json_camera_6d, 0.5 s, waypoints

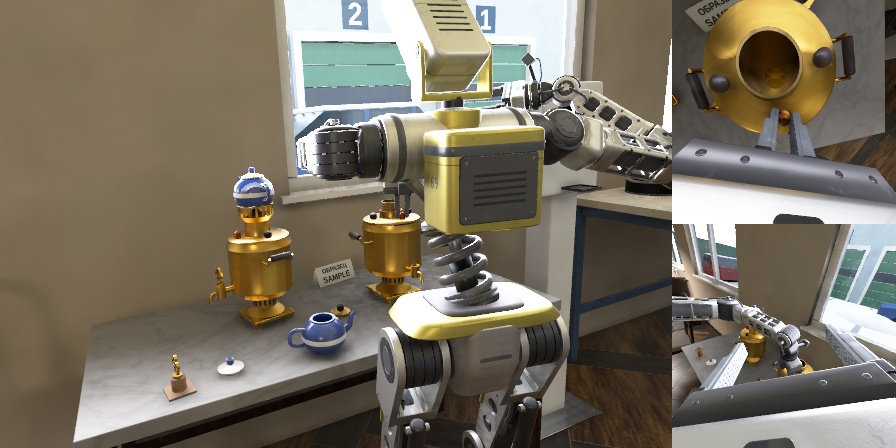R 346 -303 1152, -90 3 44, 34 -57 75, 110. L 199 -33 1374, 6 89 45, 100 -5 -3, 16. Base. Camera 565, -6 -97 -22
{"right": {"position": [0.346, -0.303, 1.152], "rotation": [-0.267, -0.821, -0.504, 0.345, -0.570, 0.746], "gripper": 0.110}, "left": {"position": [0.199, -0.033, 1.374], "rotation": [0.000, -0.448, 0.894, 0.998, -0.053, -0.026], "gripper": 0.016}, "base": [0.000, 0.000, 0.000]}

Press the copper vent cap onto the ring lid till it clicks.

{"right": {"position": [0.346, -0.303, 1.152], "rotation": [-0.267, -0.822, -0.504, 0.344, -0.570, 0.746], "gripper": 0.110}, "left": {"position": [0.199, -0.027, 1.375], "rotation": [-0.001, -0.450, 0.893, 0.998, -0.056, -0.027], "gripper": 0.036}, "base": [0.000, 0.000, 0.000]}
